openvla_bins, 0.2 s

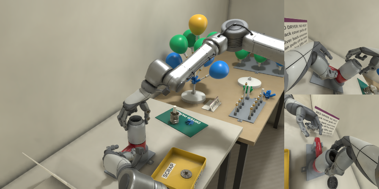R -25 117 1002, 5 88 47, -96 17 -21, 67, tips 12 9 134, 26 91 135, 7 92 135, -11 45 61. L -63 193 894, 28 -13 95, 96 10 -27, 30, tips 13 -19 134, 16 -82 135, 7 -47 81, -11 -43 72. Base. Camera 735, -4 -89 -46

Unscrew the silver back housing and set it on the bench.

128 127 128 126 76 101 127 128 128 128 128 128 128 128 128 128 128 129 127 128 128 128 128 128 128 73 128 128 128 128 128 128 128 128 128 128 128 128 128 128 128
